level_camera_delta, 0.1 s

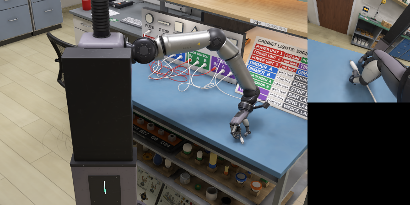R 378 932 1244, 20 89 -41, -89 -1 -45, 16, tips 14 20 91, 14 59 92, 5 37 63, -8 34 56. Base. Camera 1796, 1 52 85, 100 -1 0

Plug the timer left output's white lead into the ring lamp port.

R502514496500500500499t500502500i500498500m500500500r500500499 B500500500
